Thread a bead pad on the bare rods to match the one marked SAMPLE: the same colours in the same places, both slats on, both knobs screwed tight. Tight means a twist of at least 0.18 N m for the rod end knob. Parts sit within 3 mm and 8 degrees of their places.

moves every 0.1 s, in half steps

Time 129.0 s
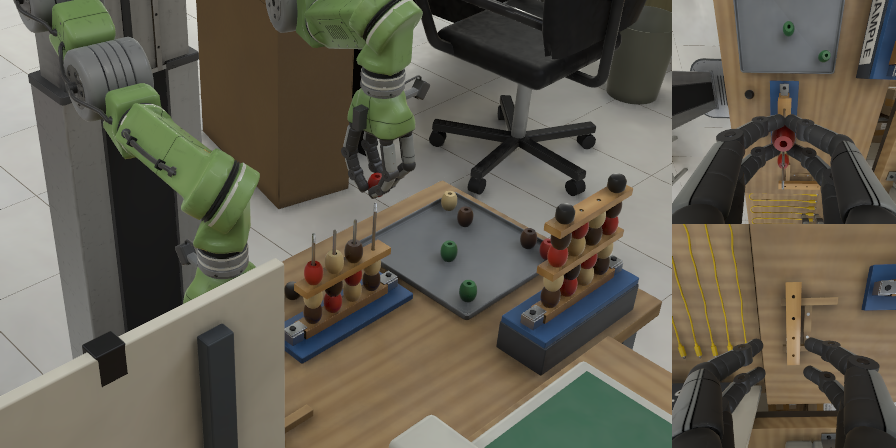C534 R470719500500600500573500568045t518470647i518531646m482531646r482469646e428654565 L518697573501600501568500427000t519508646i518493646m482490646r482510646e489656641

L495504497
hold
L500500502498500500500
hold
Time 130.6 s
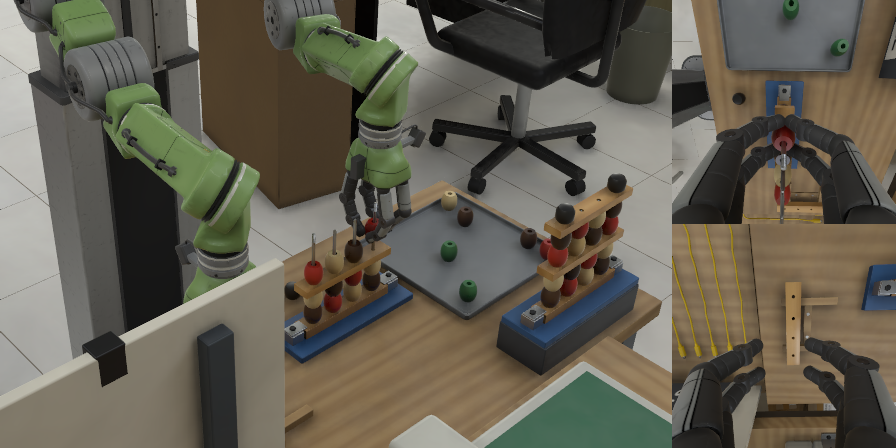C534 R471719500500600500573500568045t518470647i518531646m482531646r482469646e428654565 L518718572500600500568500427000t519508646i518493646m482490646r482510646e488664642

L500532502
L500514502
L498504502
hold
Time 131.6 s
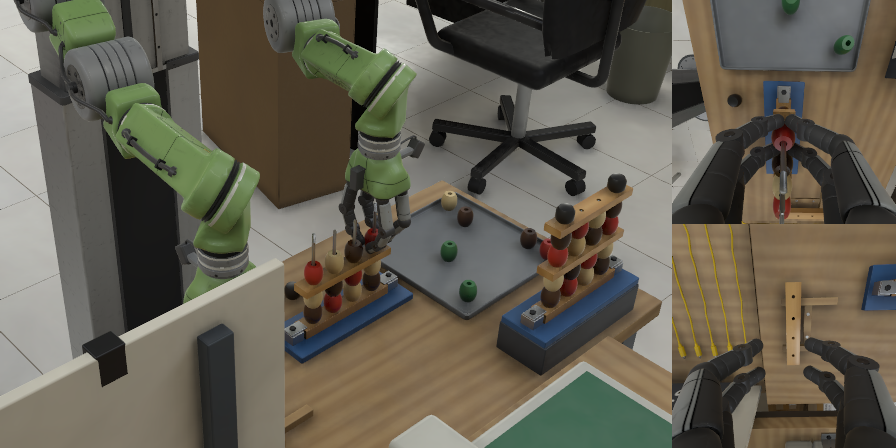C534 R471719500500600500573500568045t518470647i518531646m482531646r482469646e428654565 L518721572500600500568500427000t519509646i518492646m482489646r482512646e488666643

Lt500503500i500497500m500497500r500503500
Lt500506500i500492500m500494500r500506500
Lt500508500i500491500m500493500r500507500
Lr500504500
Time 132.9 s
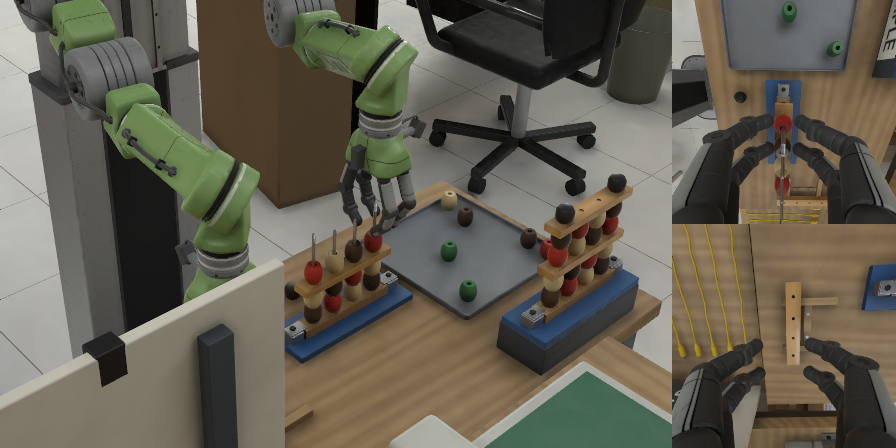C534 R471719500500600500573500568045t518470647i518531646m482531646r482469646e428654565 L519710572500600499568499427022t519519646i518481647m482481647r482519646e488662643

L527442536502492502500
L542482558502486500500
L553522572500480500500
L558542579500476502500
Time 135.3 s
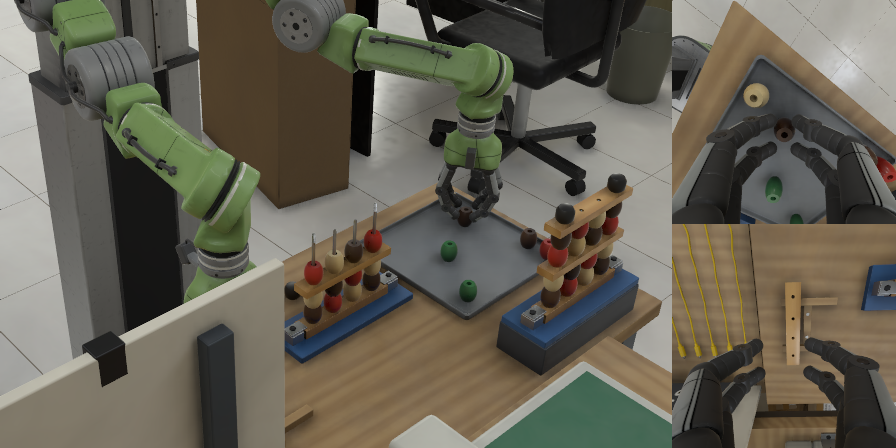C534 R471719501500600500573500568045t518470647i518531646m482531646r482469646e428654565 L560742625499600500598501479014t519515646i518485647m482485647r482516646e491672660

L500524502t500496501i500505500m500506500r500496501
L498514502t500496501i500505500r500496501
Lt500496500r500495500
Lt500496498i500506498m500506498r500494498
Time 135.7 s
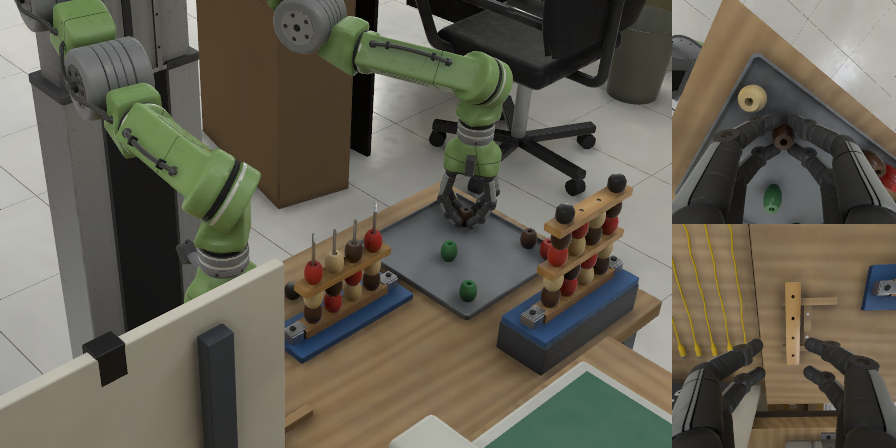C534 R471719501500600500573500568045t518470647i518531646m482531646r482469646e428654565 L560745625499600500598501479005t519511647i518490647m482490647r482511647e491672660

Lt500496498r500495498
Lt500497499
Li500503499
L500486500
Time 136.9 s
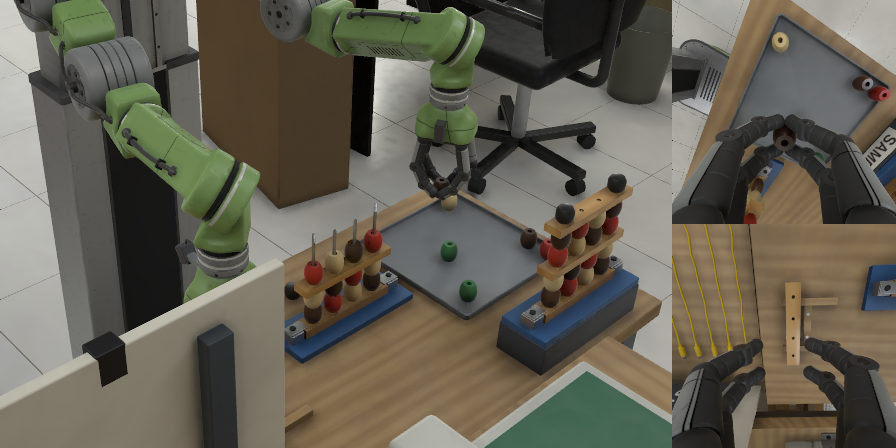C534 R471719501500600500573500568045t518470647i518531646m482531646r482469646e428654565 L544719608501600500594499465000t518508646i518493646m482493646r482508646e487667659

L432448423500520502500i500499500m500499500
L432446425498520502500r500501500
L432446425498520502500
L432446423500522502500r500501500
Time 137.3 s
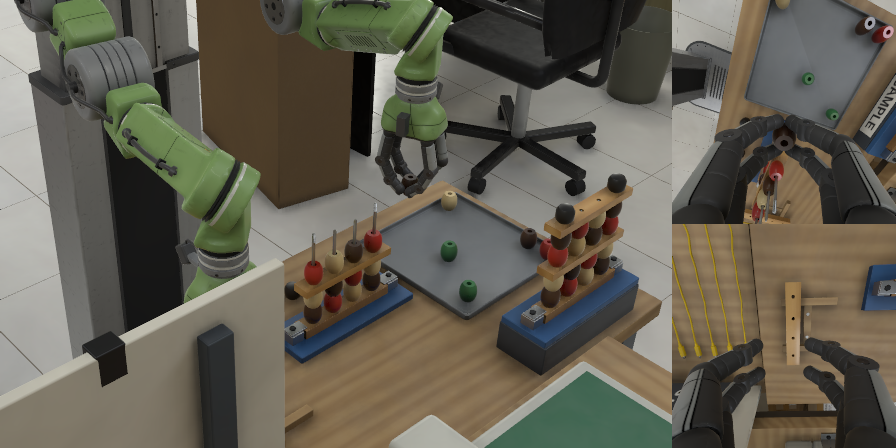C534 R471719501500600500573500568045t518470647i518531646m482531646r482469646e428654565 L530708591501600500587499452001t518509646i518492646m482492646r482509646e486662654

L432446423500522502500i500501500m500501500r500499500
L432448425498520502500i500502499m500502499r500498499e506474454
L432450423498520502500e503474447
L430460423500520502500t501499500e500474441
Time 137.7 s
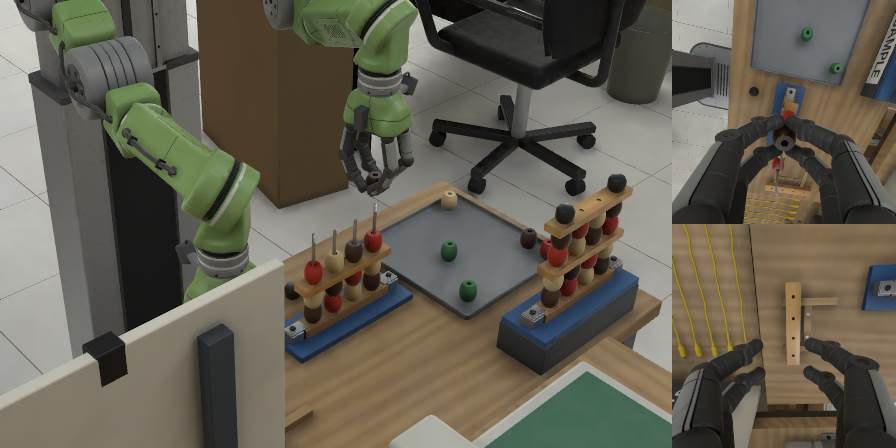C534 R471719500500600500573500568045t518470647i518531646m482531646r482469646e428654565 L516697574501600500579500439000t518509646i518493645m482492646r482508646e487657645

L427468419500518502500i500501500
L429482421498516502500
L434492426498516500500
L443502439498512500500m500501500r500499500
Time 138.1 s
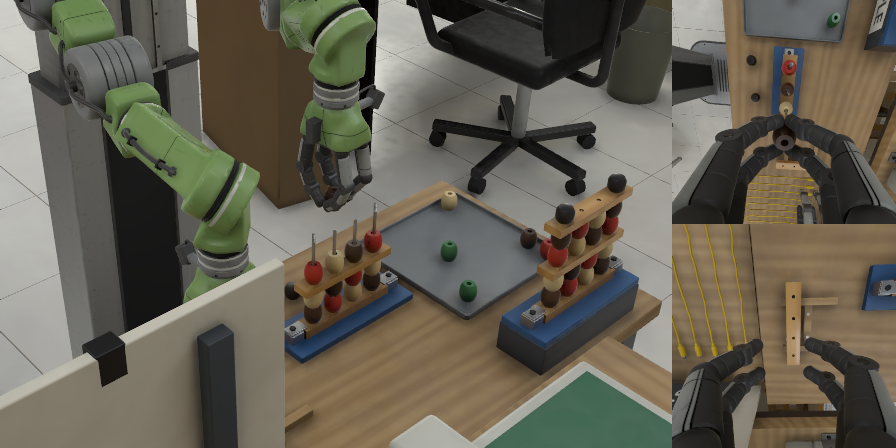C534 R470719500500600500573500568045t518470647i518531646m482531646r482469646e428654565 L501694557500600501571500429000t519508646i518492646m482493646r482508646e485652632

L455510453498508500500t499500500
L475516472498506500500i500499500m500500501
L488516488r500499500
L496510499r500500501
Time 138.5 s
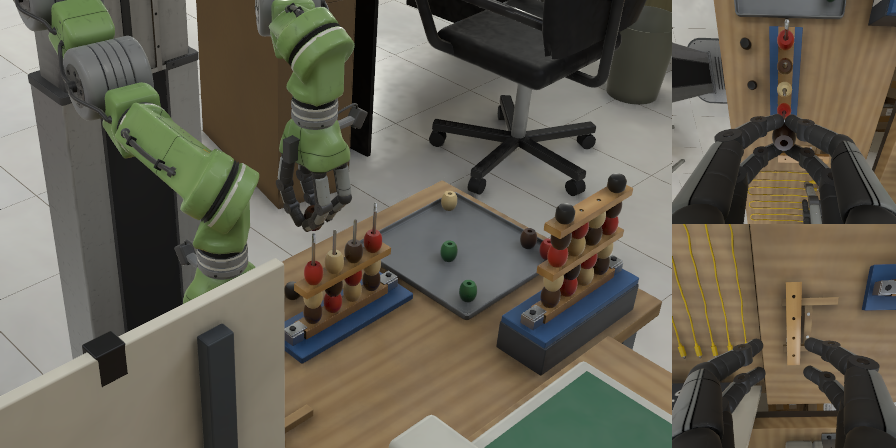C534 R470719500500600500573500568045t518470647i518531646m482531646r482469646e428654565 L496698551500600501568500427001t518508646i518492646m482492647r482508646e484652626

hold
Lm500500499
Lr500500499
hold
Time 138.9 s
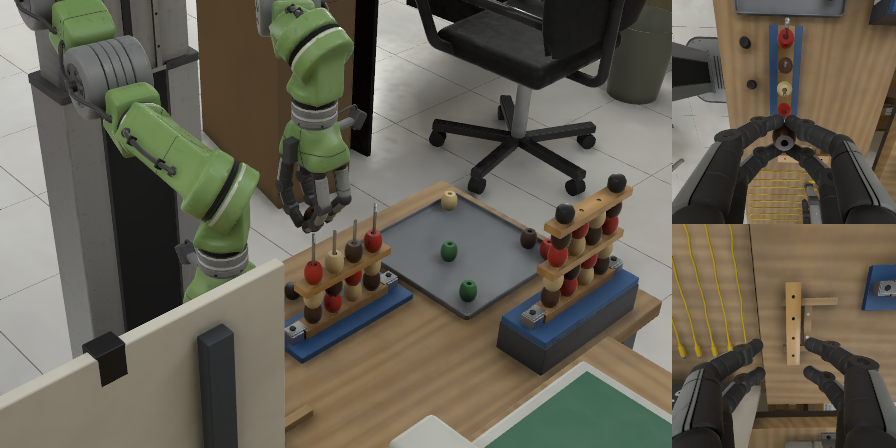C534 R470719500500600500573500568045t518470647i518531646m482531646r482469646e428654565 L496698551500600500568500427001t518508646i518492646m482492646r482508646e484652626

hold
L501498504
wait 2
L501498504
Lr500499500
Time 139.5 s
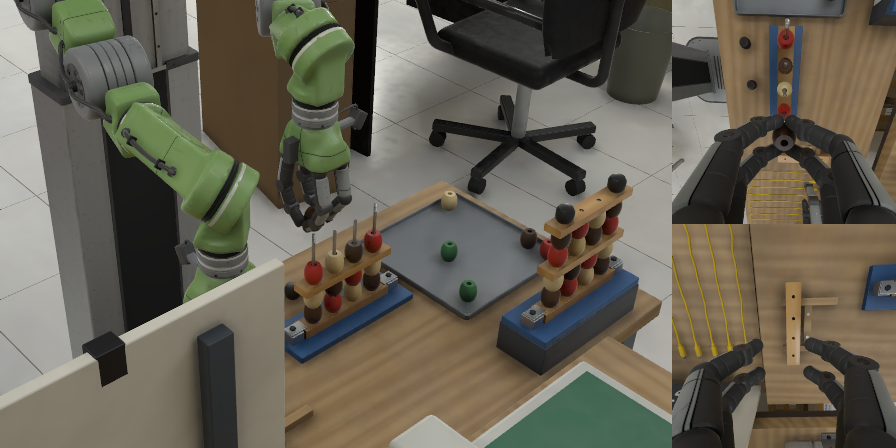C534 R470719500500600500573500568045t518470647i518531646m482531646r482469646e428654565 L496698552500600500568500427001t518508646i518492646m482492646r482509646e484652626

hold
L501500504
L501504504
L501510504
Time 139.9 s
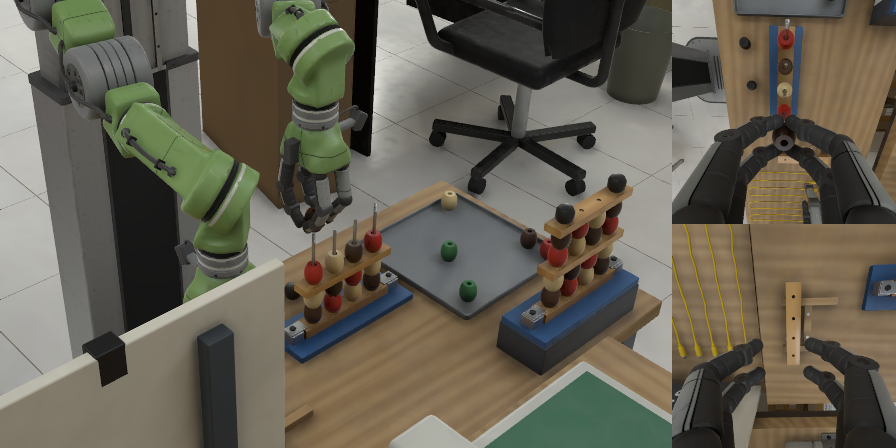C534 R470719500500600500573500568045t518470647i518531646m482531646r482469646e428654565 L496699552500600500568500427001t518508646i518492646m482492646r482508646e484652626

L501514504
L499518504
L499520504r500501500
L500530502
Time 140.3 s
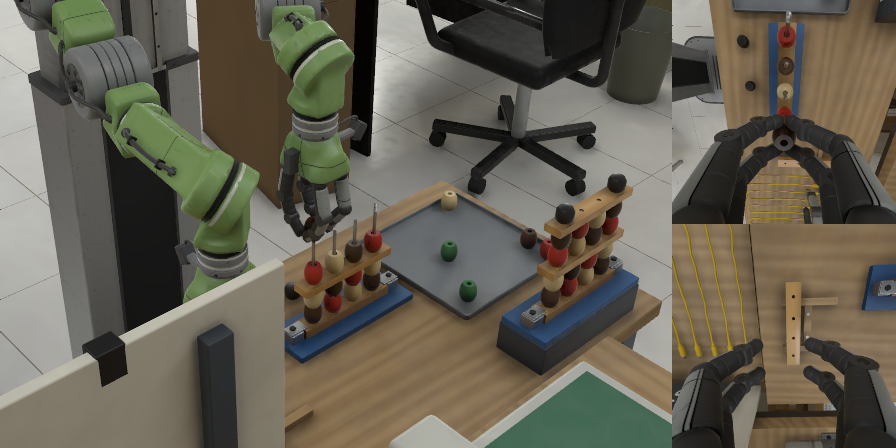C534 R470719500500600500573500568045t518470647i518531646m482531646r482469646e428654565 L496703552500600500568500427001t518508646i518492646m482492646r482509646e484654627

L500548502
L500552502
L499540504r500499500
L499522504498500500500
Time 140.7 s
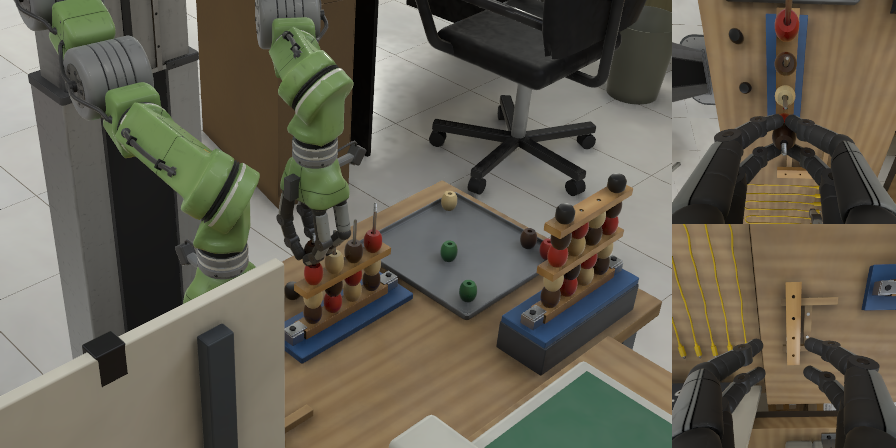C534 R470719500500600500573500568045t518470647i518531646m482531646r482469646e428654565 L496713552500600501568500427001t518508646i518492646m482492646r482509646e484658628

L499508504i500501500
hold
hold
Lt500501500i500499500m500499500r500501500
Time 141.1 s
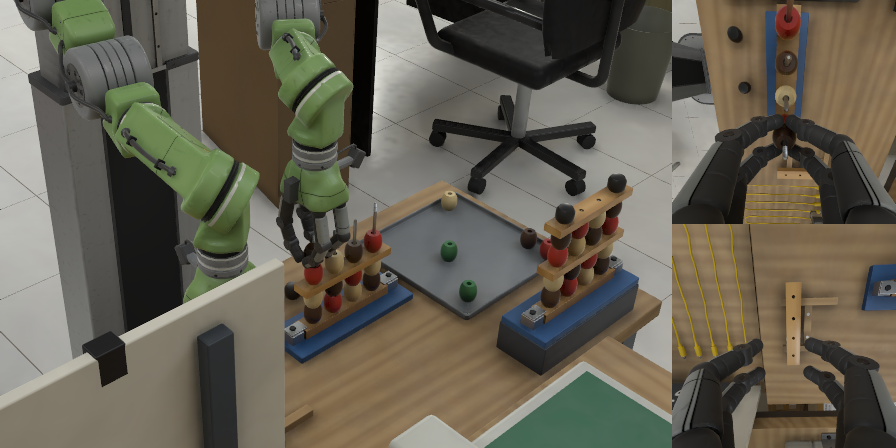C534 R470719500500600500573500568045t518470647i518531646m482531646r482469646e428654565 L496713552500600500568500427001t518509646i518492646m482492646r482509646e484658628

Lt500505500i500495500m500495500r500504500
Lt500509501i500491501m500491501r500509501
L500498502t500509501i500490501m500491501r500509501
Lt500505500r500507500
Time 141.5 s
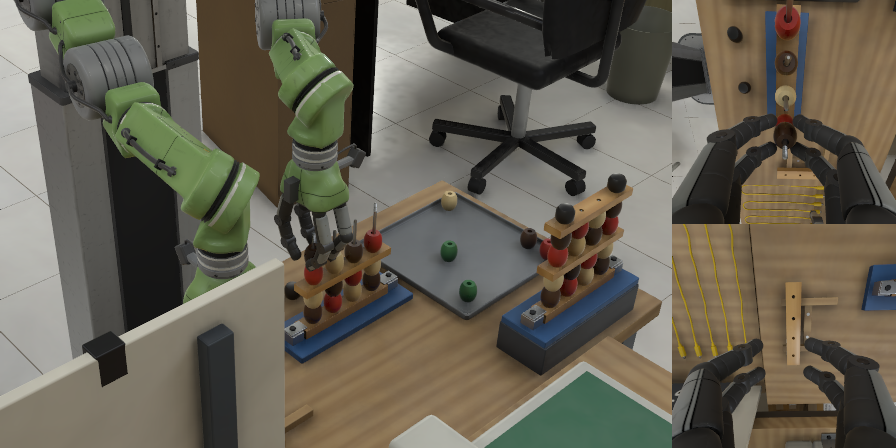C534 R470719500500600500573500568045t518470647i518531646m482531646r482469646e428654565 L496713552500600500568500427019t518518647i518483647m482483647r482517647e484658628

hold
hold
hold
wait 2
L501490504
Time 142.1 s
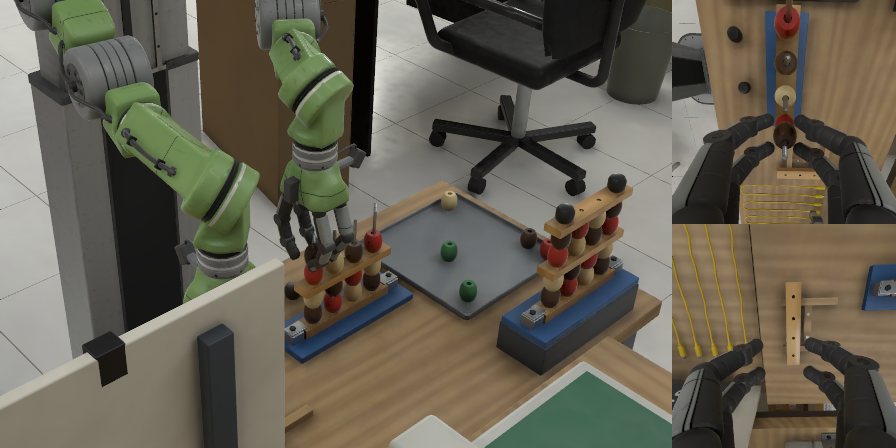C534 R470719500500600500573500568045t518470647i518531646m482531646r482469646e428654565 L496713552500600500568500427022t518519647i518481647m482481647r482519646e484658628

L501478504
L503458506
L506436513
L520436535
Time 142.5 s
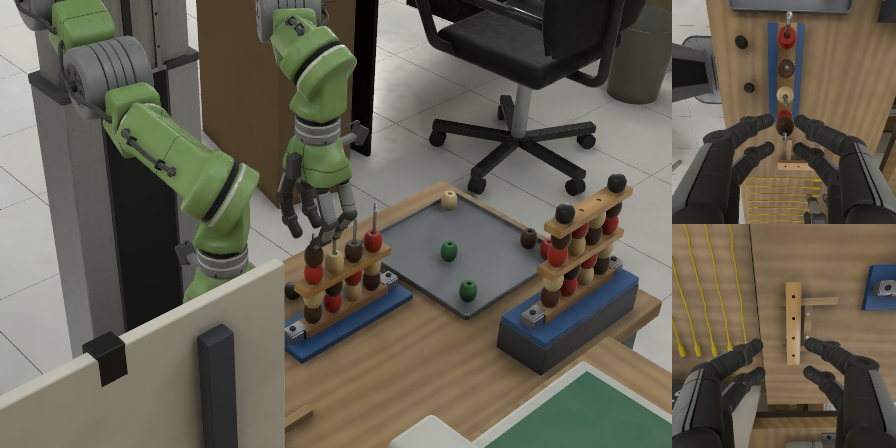C534 R470719500500600500573500568045t518470647i518531646m482531646r482469646e428654565 L498703554500600499568499427022t518519647i518481647m482481647r482519646e484656628

L542460566
L556484588502496502500
L561496595
L561504595502496500500
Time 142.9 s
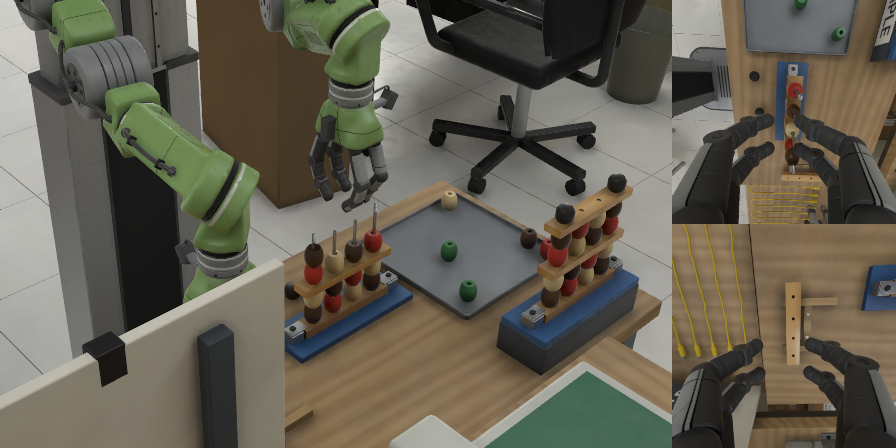C534 R470719501500600500573500568045t518470647i518531646m482531646r482469646e428654565 L509699571500600499570500428022t518519647i518481647m482481647r482519646e485656641

Re502498498 L561512595502496500500e500524559
L561522593502496500500
L558532589502494500500
L556540588502494500500
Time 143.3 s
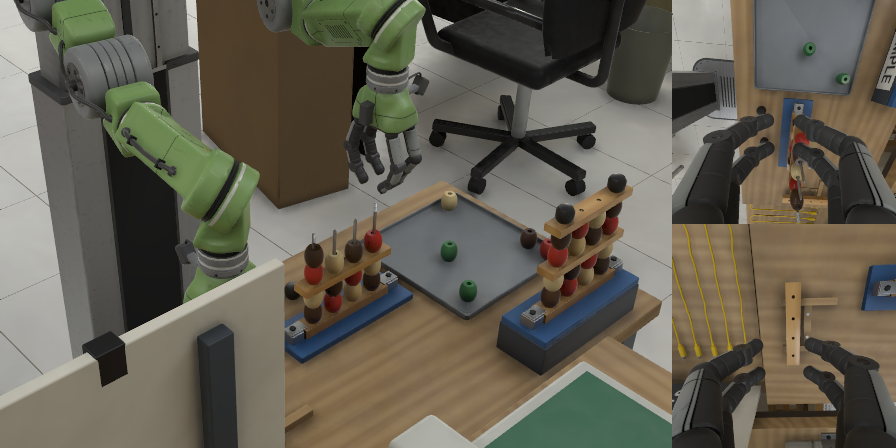C534 R470719501500600500573500568045t518470647i518531646m482531646r482469646e428654565 L522704590499600499573500431022t518519647i518481647m482481647r482519646e485661653

L556544588502496500500
L556546588502496498500
L555546586502494498500
L555546586
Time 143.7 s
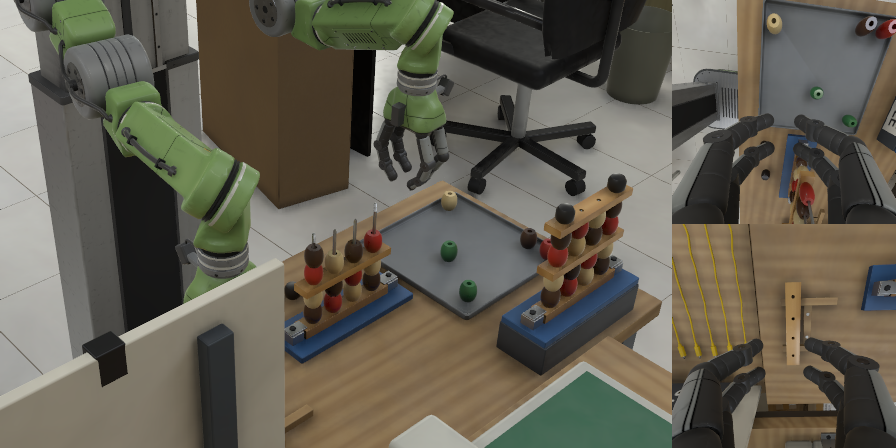C534 R471719501500600500573500568045t518470647i518531646m482531646r482469646e428654565 L534714608499600500575500434022t518519647i518481647m482481647r482519646e482667662

L555546584500496500500
L553546584500494498500
L555546586
L553546582502496498500
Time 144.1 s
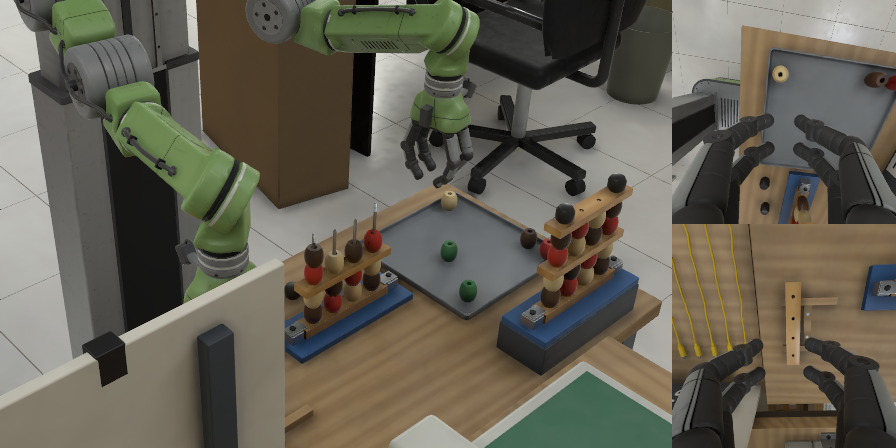C534 R471719501500600500573500568045t518470647i518531646m482531646r482469646e428654565 L546725626499600499577500436022t518519647i518481647m482481647r482519646e480671665

L550546577
L539548562502498498500
L526550542502498498500
L512544522502498498500
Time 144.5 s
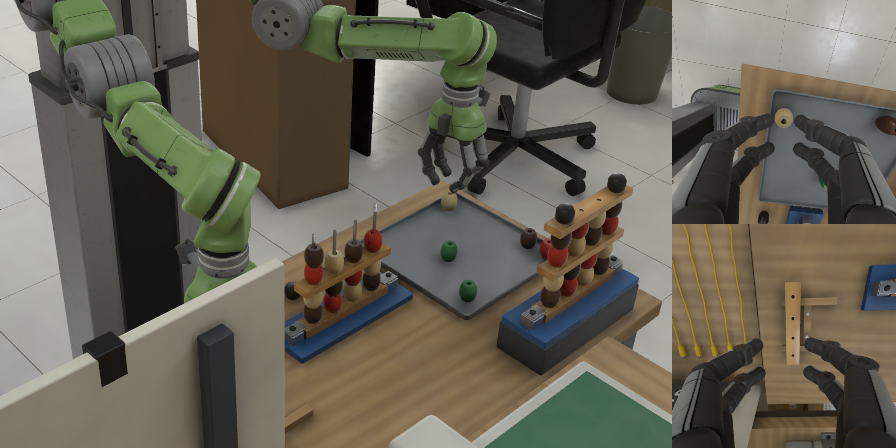C534 R471719501500600500573500568045t518470647i518531646m482531646r482469646e428654565 L554735637499600500578501438022t518519647i518481647m482481647r482519646e482673665

L504530510
L500518502
hold
hold
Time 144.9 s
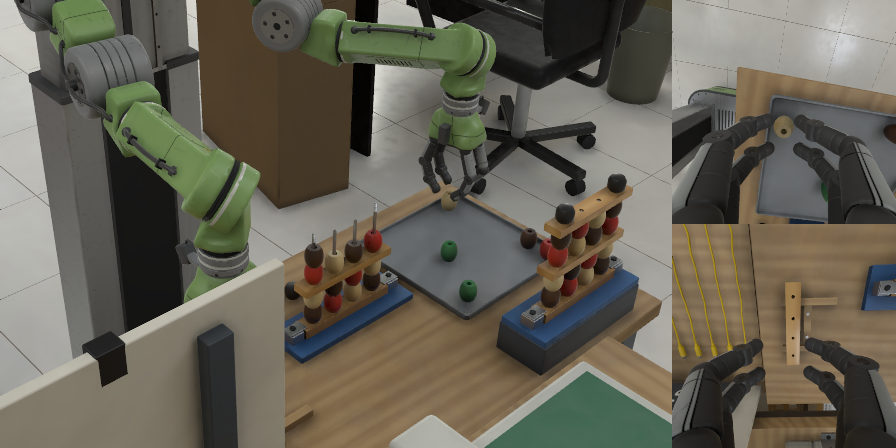C534 R471719501500600500573500568045t518470647i518531646m482531646r482469646e428654565 L554739638500600500578500438022t518519647i518481647m482481647r482519646e482674665

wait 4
L498498500
hold
hold
L498500500
hold
L498502500t500497500i500504500m500503500r500497500
L498514500t500495500i500506500m500506500r500495500
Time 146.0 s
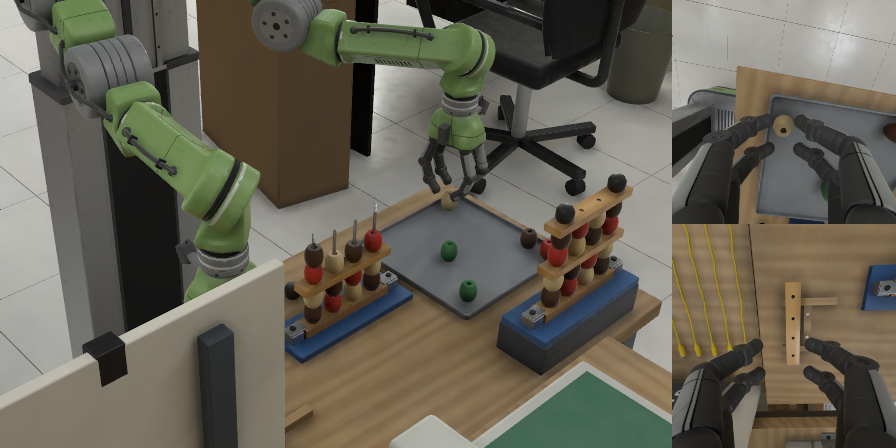C534 R471719501500600500573500568045t518470647i518531646m482531646r482469646e428654565 L554739637500600500578500438020t518518647i518481647m482482647r482519646e482674665

L498526500t500495500i500506500
L498530502t500495500i500506500m500506500r500495500
L498524502t500495500i500505500m500505500r500495500
L498514502t500497500r500495500
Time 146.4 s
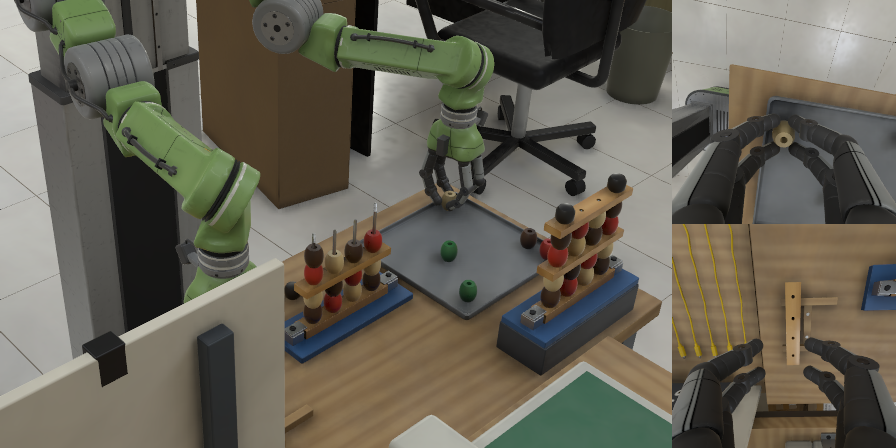C534 R471719501500600500573500568045t518470647i518531646m482531646r482469646e428654565 L554744637500600500578500438006t518511647i518489647m482489647r482513647e482675665

Lt500497499i500506498m500506498r500496499
Lr500496499
Lm500504498r500497498
hold
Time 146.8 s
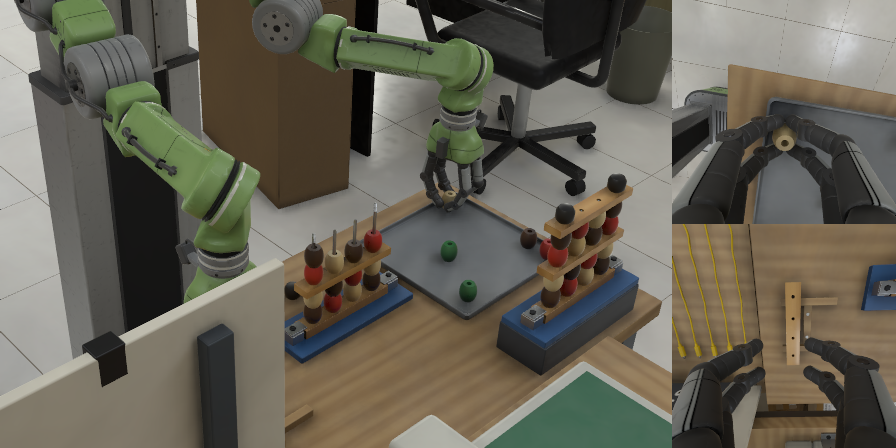C534 R471719501500600500573500568045t518470647i518531646m482531646r482469646e428654565 L554745638500600500578500438000t518509646i518493646m482493646r482510646e482675665

L500496500t500498500m500501500r500498499
L500486500t500498499
L498472498m500501500
L491448493
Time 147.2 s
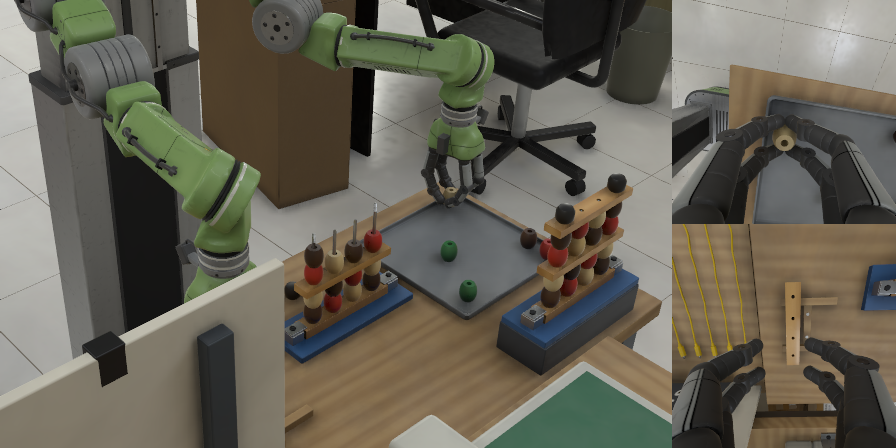C534 R471719501500600500573500568045t518470647i518531646m482531646r482469646e428654565 L554742637500600500578500438000t518508646i518493646m482493646r482509645e482675665

L484430480t500499500i500501500r500499500
L472430454500502500500
L458436432500504502500i500502500
L450444421500506502500i500501500
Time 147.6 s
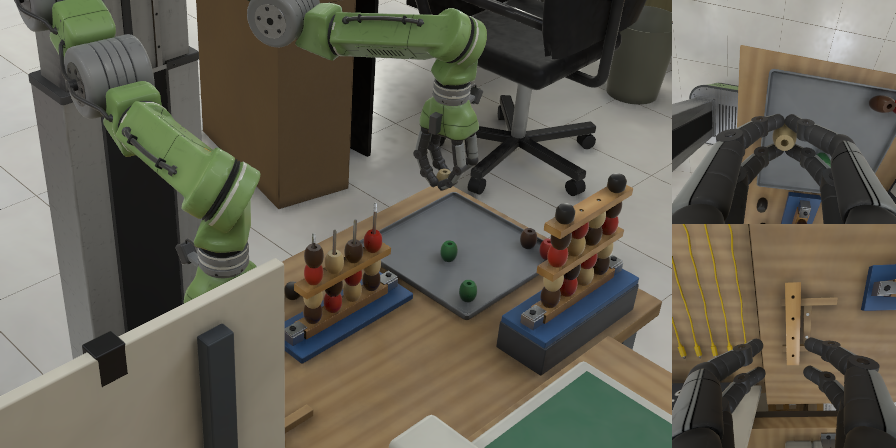C534 R471719501500600500573500568045t518470647i518531646m482531646r482469646e428654565 L548728628501600500577500437000t519508646i518493646m482493646r482509646e481672665

L449446417500506502500m500500499
L449448417498506502500i500500499m500499500
L449448417498506502500t499500500r500500501
L449448417498506502500i500501500m500501500r500501500
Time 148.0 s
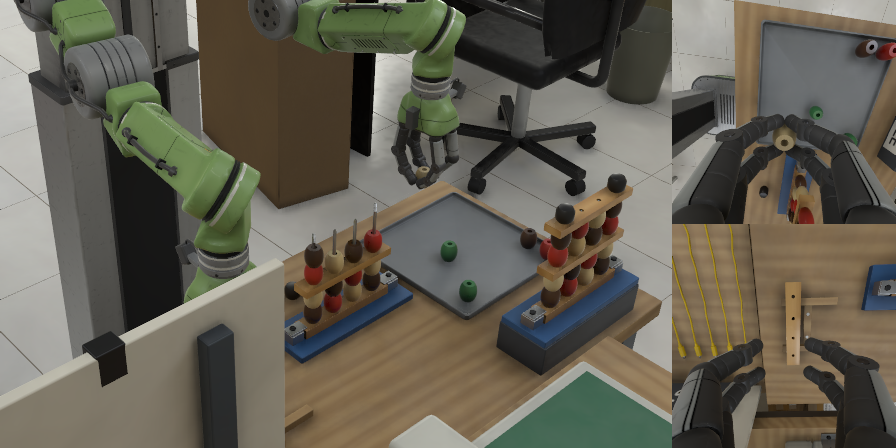C534 R471719501500600500573500568045t518470647i518531646m482531646r482469646e428654565 L538717610501600500575500433000t518508646i518492646m482492646r482509646e482668662

L449448417498506502500i500499500m500499500
L449448417498506502500
L449446416500506502500
L449450416500506502500i500501500m500501500e517474446
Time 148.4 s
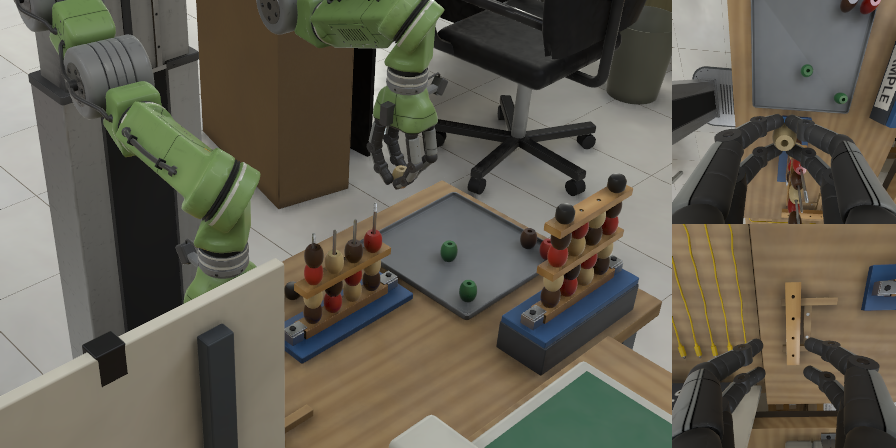C534 R471719501500600500573500568045t518470647i518531646m482531646r482469646e428654565 L527706593500600500572500430001t518508646i518492646m482491646r482510646e485662655

L447456416t500499500i500502500m500502500r500498500
L449466417498504500500i500503499m500503499r500497499
L452476421498506500500i500502499
L458488432m500501500r500499500
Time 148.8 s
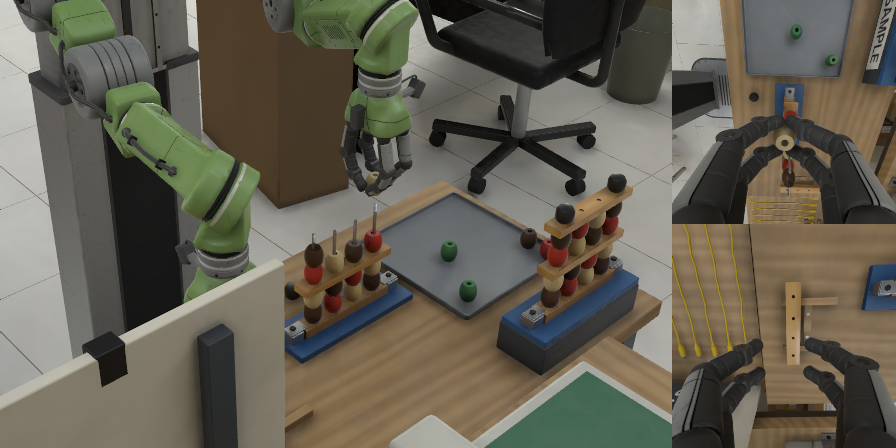C534 R471719500500600500573500568045t518470647i518531646m482531646r482469646e428654565 L517698575501600501569500428000t518508646i518493646m482492646r482509646e487657643

L464494447i500500499
L476498466i500499500
L486498480498502500500t501500500m500500499r500499500
L495498493t500501500m500499500r500501500
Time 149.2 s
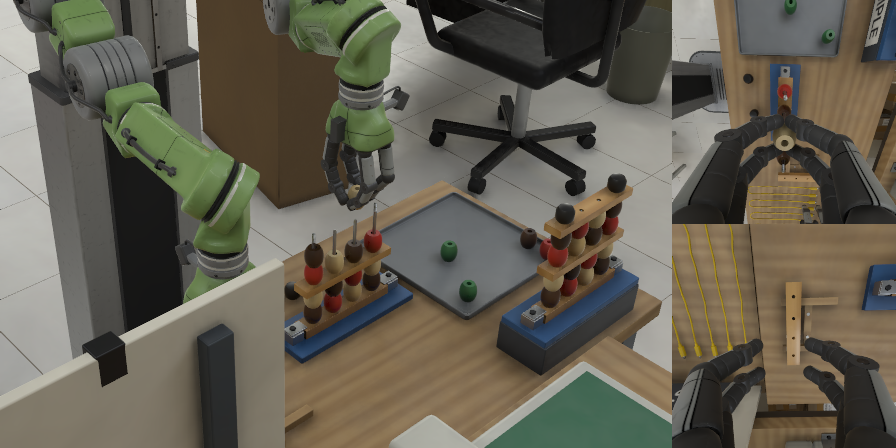C534 R470719500500600500573500568045t518470647i518531646m482531646r482469646e428654565 L511698565500600501568500427000t518508646i518492646m482492646r482509646e487655636

hold
hold
hold
Lt500499500i500501500m500501500r500499500
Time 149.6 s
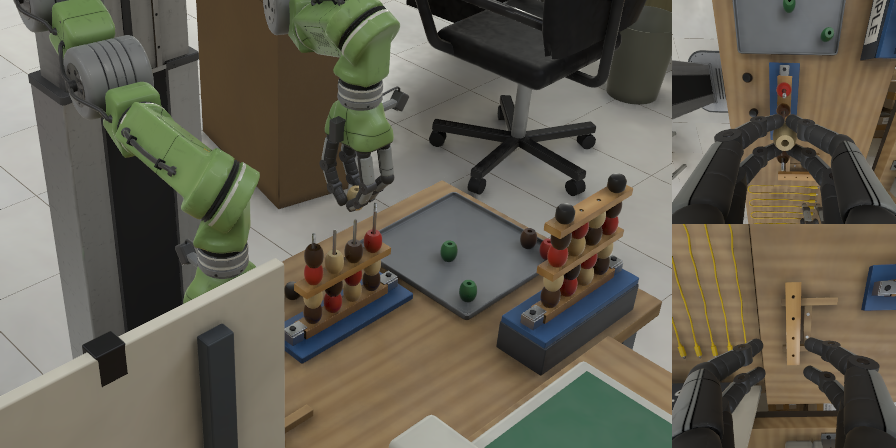C534 R470719501500600500573500568045t518470647i518531646m482531646r482469646e428654565 L511698565500600500568500427001t518509646i518492646m482491646r482510646e487655636

Lr500498500
L501500504m500502500
Lm500501500
hold
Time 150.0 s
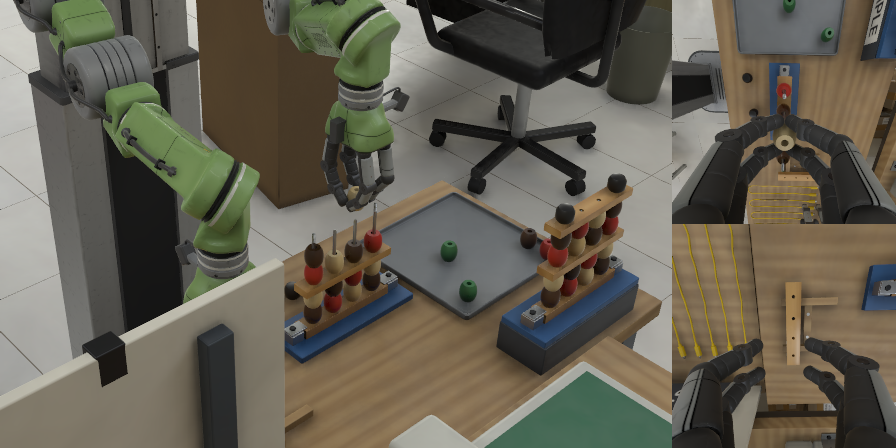C534 R470719500500600500573500568045t518470647i518531646m482531646r482469646e428654565 L511698565500600500568500427000t518508647i518492646m482492647r482510647e487655636

Lr500500499
Li500500501
Lm500500499
L499502504
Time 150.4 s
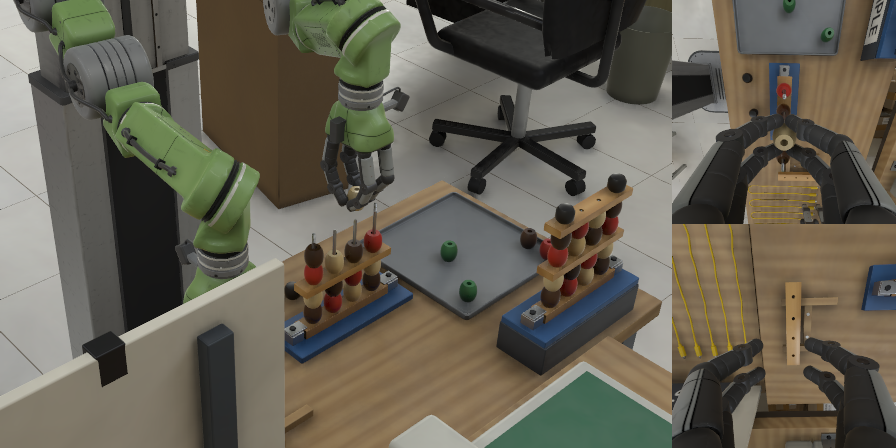C534 R470719500500600500573500568045t518470647i518531646m482531646r482469646e428654565 L511698565500600500568500427001t518508647i518492647m482492646r482510646e487655636

L499506504t500501500i500500499
L499516504
L500524502m500500501
L500526502
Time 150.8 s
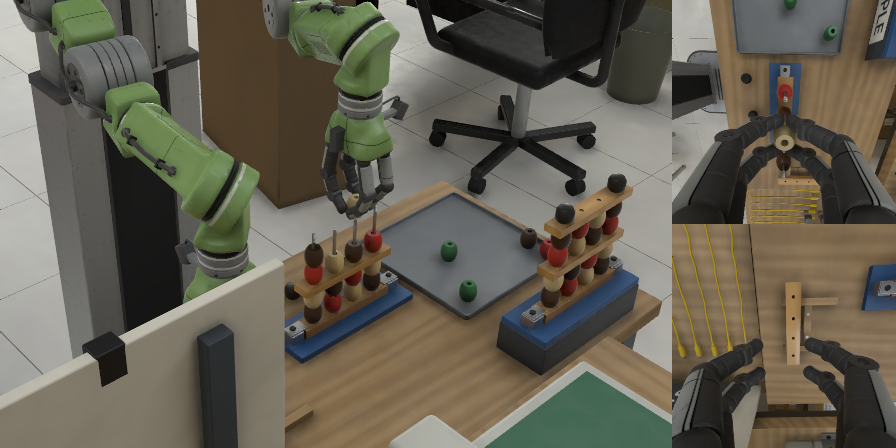C534 R470719500500600500573500568045t518470647i518531646m482531646r482469646e428654565 L511702566500600500568500427001t518509647i518492646m482491646r482510646e487657637

L500524502t500498500i500502500m500502500r500498500
L498532502
L499540504t500499499
L498540502i500501499m500501499
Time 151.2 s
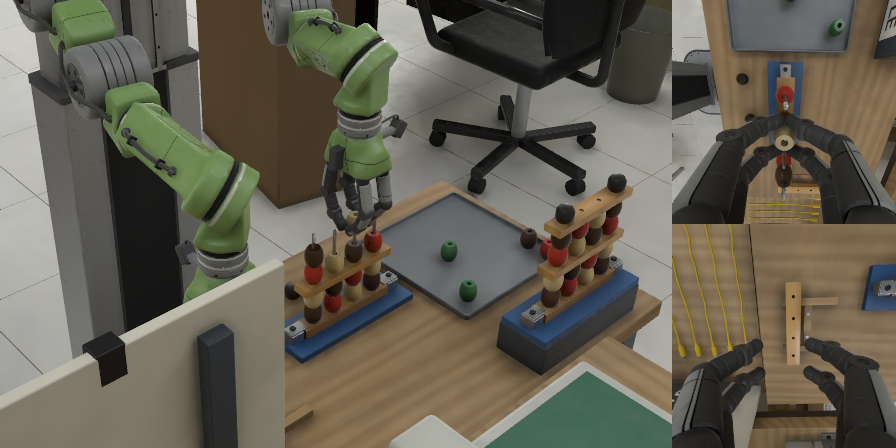C534 R470719500500600500573500568045t518470647i518531646m482531646r482469646e428654565 L511710566500600500568500427000t519508646i518493646m482492646r482509646e487660638

L500532502r500499500
L500518502i500499500
Lm500499500
Li500501500m500501500
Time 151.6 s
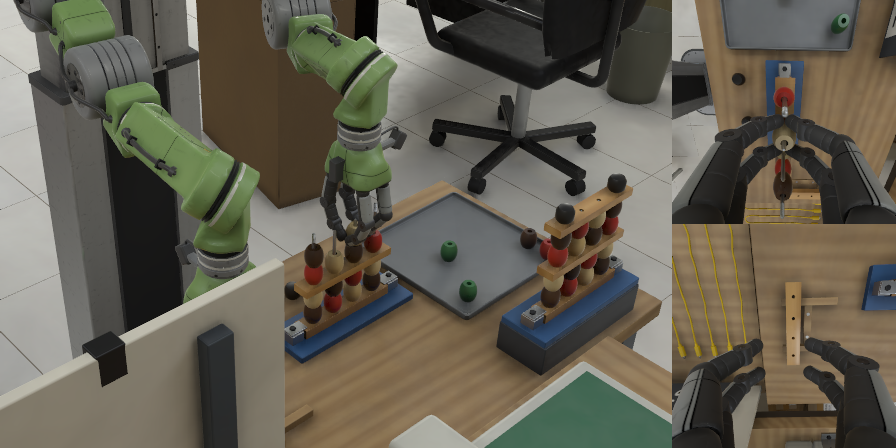C534 R470719500500600500573500568045t518470647i518531646m482531646r482469646e428654565 L511713565500600500568500427000t519508646i518492646m482491646r482509646e487662638

Lr500498499
hold
Lt500502501i500498500m500499500r500501500
Lt500507501i500493501m500493500r500507501
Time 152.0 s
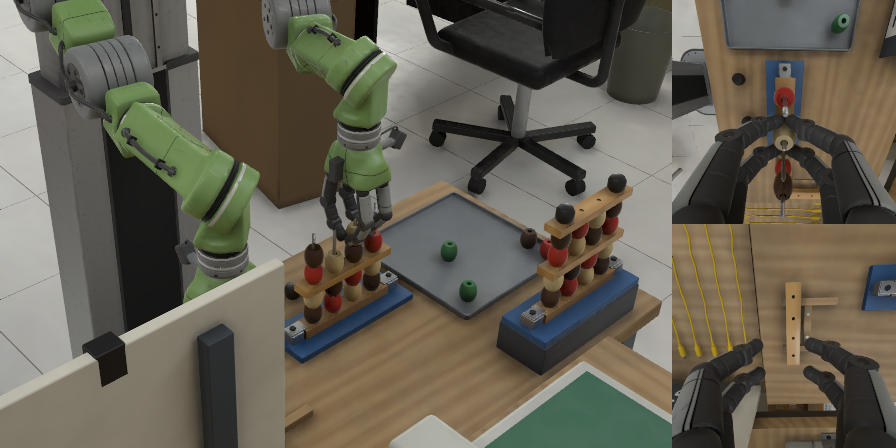C534 R470719500500600500573500568045t518470647i518531646m482531646r482469646e428654565 L511713566500600500568500427002t519510646i518491646m482491646r482509646e487662638

Lt500510501i500489501m500490501r500510501
L499498504t500508500m500491500
Lr500505500
hold
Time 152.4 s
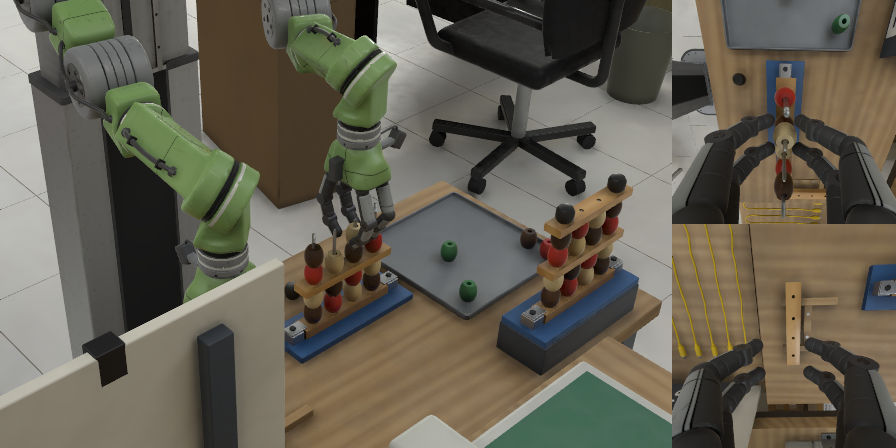C534 R470719500500600500573500568045t518470647i518531646m482531646r482469646e428654565 L511713566500600500568500427021t519519647i518481647m482481646r482519647e487662638

Lm500499500
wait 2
L500496502
L500484502
L500470502
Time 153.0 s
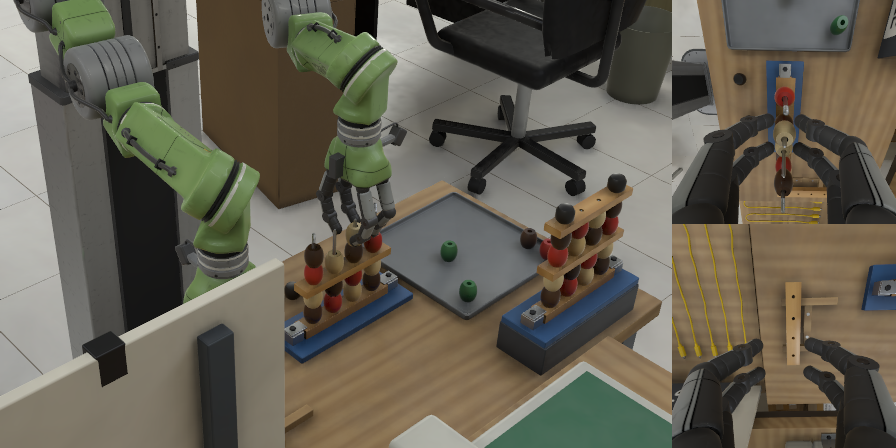C534 R471719500500600500573500568045t518470647i518531646m482531646r482469646e428654565 L511711566500600500568500427022t519519647i518481647m482481646r482519647e487662638

L505448505500498500500
L516434511500494500500
L547446524500482502500
L578474539500468502500
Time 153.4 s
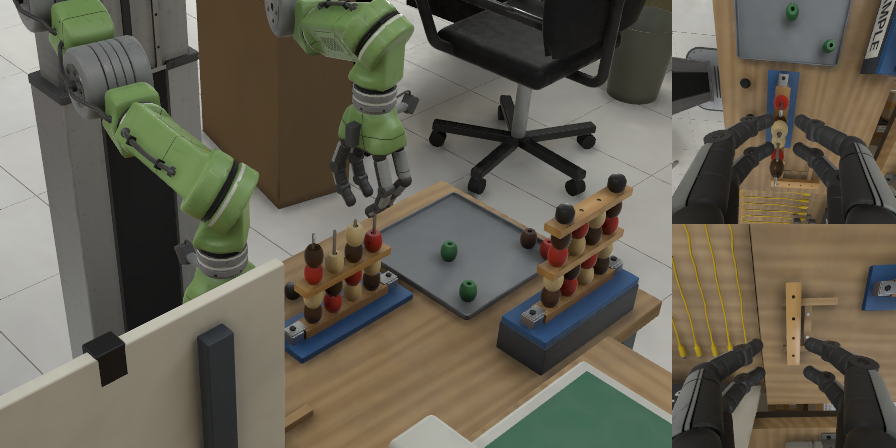C534 R470719500500600500573500568045t518470647i518531646m482531646r482469646e428654565 L518700569500600500575500433022t519519647i518481647m482481646r482519647e488657638

L595502546500458500500
L595520546500456500500
L593532545502452500500
L589538545502450498500
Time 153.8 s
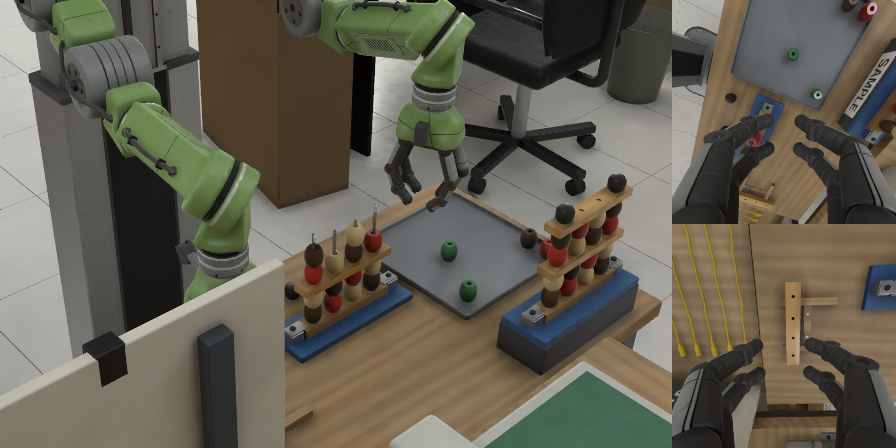C534 R471719501500600500573500568045t518470647i518531646m482531646r482469646e428654565 L539705578499600500593501463022t519519647i518481647m482481646r482519647e495657640

L589540543500448498500
L589542543500446498500
L589542543500446498500
L587542544500446498500
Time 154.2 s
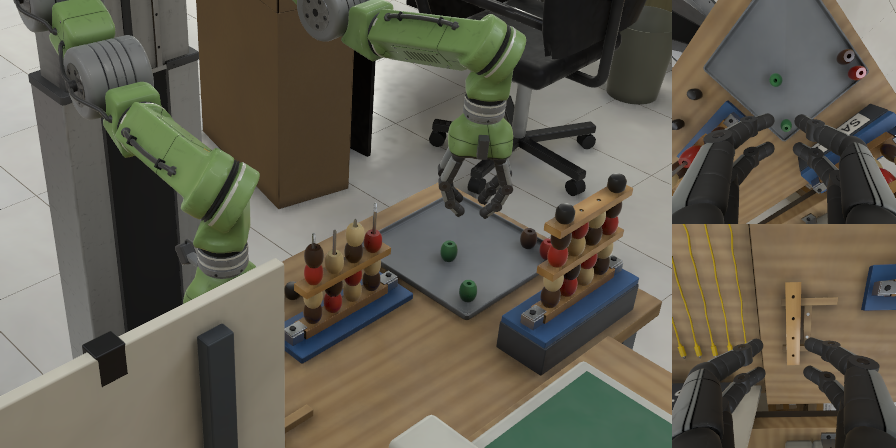C534 R470719501500600500573500568045t518470647i518531646m482531646r482469646e428654565 L558715587498600500600502502022t519519647i518481647m482481646r482519647e502658641

L589542543500446498500
L589542543499448496500
L589542543501450496500
L587542544502454498500
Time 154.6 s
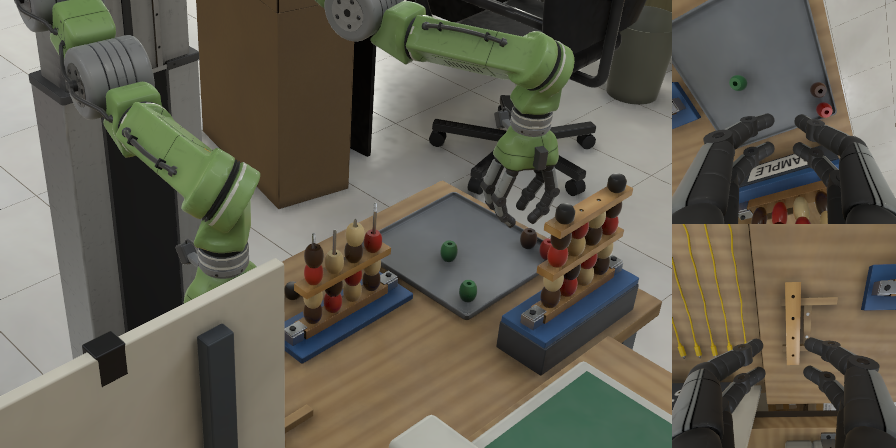C534 R471719501500600500573500568045t518470647i518531646m482531646r482469646e428654565 L577724596498600500592501539022t519519647i518481647m482481646r482519647e513658641

L582542539500458498500
L573544534499464496500
L551544526499474496500
L529544515499482496500
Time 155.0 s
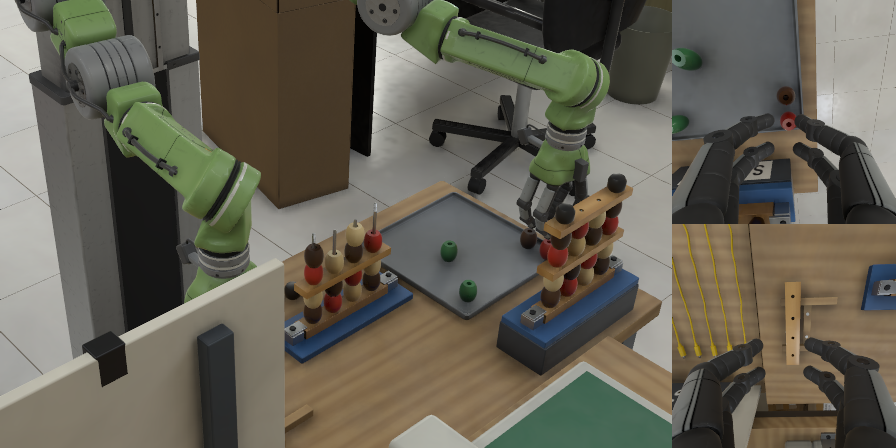C534 R471719501500600500573500568045t518470647i518531646m482531646r482469646e428654565 L591734603498600500580501559022t519519647i518481647m482481646r482519647e525654640

L511534506
L502522502
L498510498500500498500
hold
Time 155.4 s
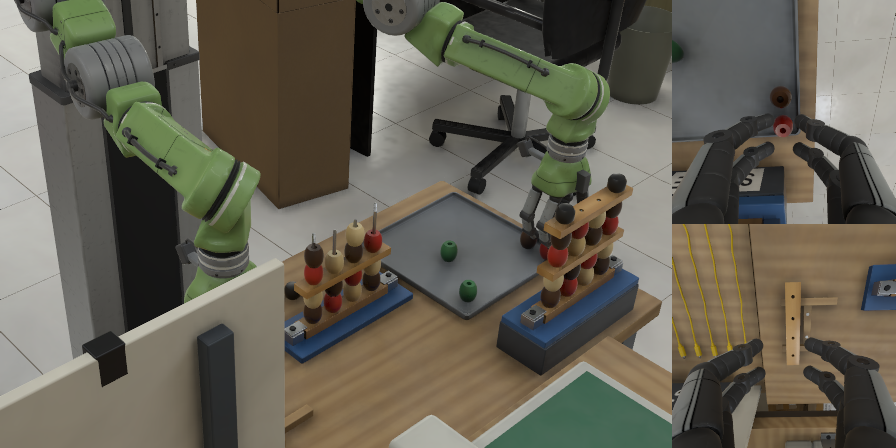C534 R471719501500600500573500568045t518470647i518531646m482531646r482469646e428654565 L592739603499600500579501561022t519519647i518481647m482481646r482519647e527654639

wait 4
L496498501
hold
L496498501
hold
hold
